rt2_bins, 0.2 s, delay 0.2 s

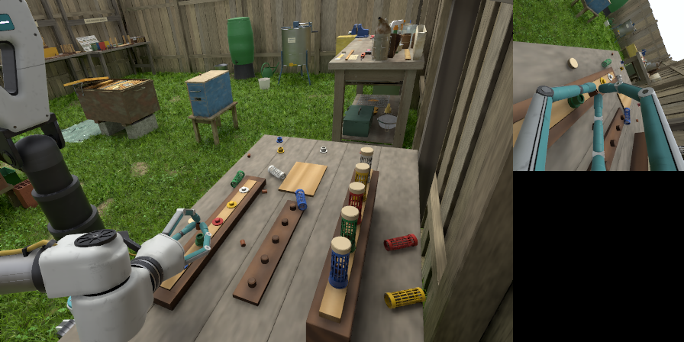R 511 8 882, -25 91 -32, 79 39 48, 7, tips 0 -11 199, 6 3 198, -11 6 200. Base. Camera 884 -369 1303, -41 76 -51, 90 43 -9

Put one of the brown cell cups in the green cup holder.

0 128 127 121 129 126 128 255 128 128 128 128 128 128 128 128 128 128 128 128
